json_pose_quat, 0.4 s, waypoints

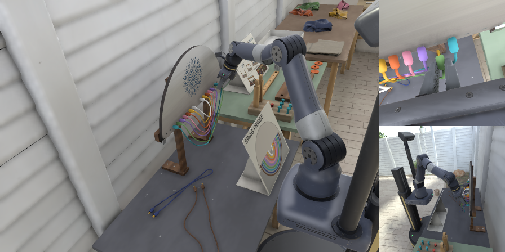R 595 -327 342, 44 0 -90, -1 -100 0, 13. Base. Camera 28 868 1040, 45 -69 -57, -87 -48 -10
{"arm": {"position": [0.595, -0.327, 0.342], "rotation": [0.001, -0.974, 0.003, -0.225], "gripper": 0.013}, "base": [0.000, 0.000, 0.000]}

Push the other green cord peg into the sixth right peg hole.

{"arm": {"position": [0.597, -0.326, 0.342], "gripper": 0.000}}
